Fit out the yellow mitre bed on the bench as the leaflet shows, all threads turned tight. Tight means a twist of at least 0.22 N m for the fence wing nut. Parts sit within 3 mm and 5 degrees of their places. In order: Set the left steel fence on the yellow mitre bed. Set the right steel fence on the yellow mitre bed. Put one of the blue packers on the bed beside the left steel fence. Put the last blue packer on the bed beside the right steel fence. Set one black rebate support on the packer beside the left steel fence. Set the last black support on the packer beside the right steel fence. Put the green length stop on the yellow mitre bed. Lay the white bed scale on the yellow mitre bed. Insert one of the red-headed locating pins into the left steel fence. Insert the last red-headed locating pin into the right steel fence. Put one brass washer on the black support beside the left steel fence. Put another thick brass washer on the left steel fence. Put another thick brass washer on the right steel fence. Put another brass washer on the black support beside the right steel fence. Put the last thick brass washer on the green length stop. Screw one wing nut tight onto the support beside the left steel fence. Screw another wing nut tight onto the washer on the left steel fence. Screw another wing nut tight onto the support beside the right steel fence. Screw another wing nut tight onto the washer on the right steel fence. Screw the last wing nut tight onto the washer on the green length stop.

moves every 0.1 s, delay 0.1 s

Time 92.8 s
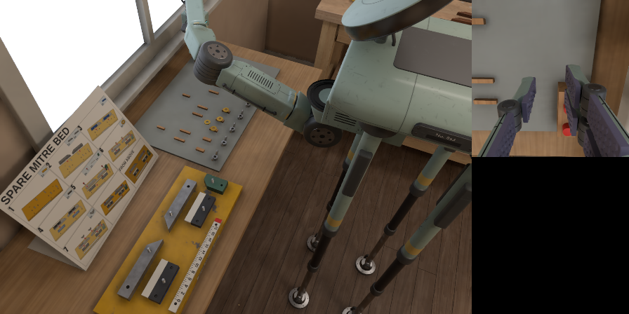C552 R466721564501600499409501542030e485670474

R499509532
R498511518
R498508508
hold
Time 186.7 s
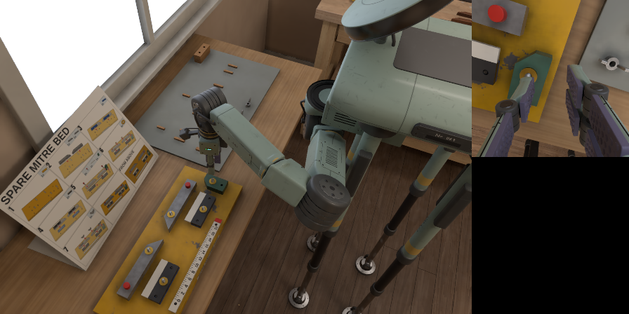C552 R484726428499600499504501600032e545671362

R501499520501456499500e482502504
R500501520501456499500e482500505
R500503521500456500500e480501506
R501506524500459500500e479500507
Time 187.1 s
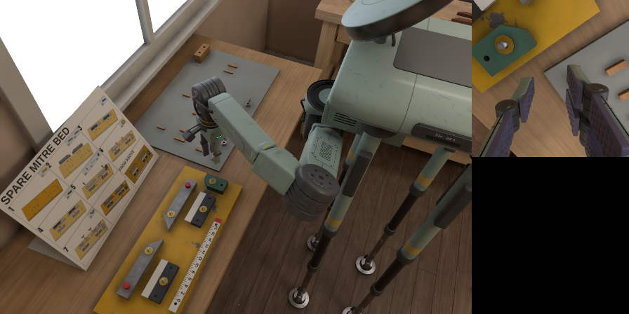C552 R484725437500600500440500580032e539668365

R501510525500466500500e476505507
R500514519500479500500e479509505
R500517511
R501511505
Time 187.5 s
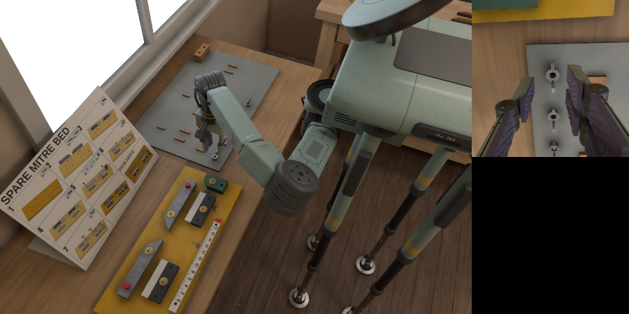C552 R484729447500600499410500543032e529670368

hold
hold
R499500499
R499501499
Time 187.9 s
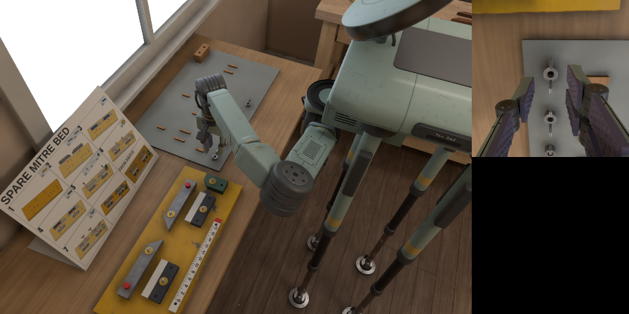C552 R485732448500600500409500542032e528671368

R500507500
R501514500500499500500
R500516501
R500515500
